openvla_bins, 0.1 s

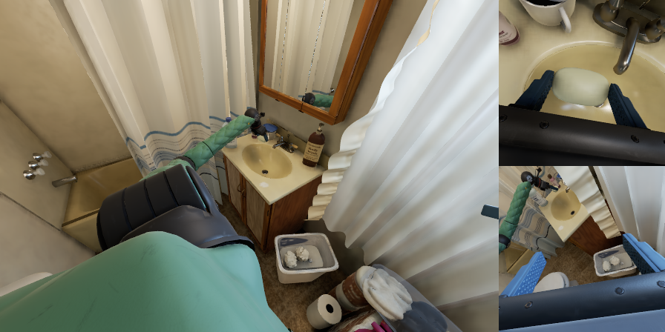R 499 95 318, -26 -14 96, 94 19 28, 110. L 89 -199 1144, 36 46 81, 64 51 -58, 77. Camera 1494, 0 -75 -66

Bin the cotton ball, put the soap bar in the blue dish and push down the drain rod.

128 128 128 128 128 128 255 134 113 136 127 124 124 170
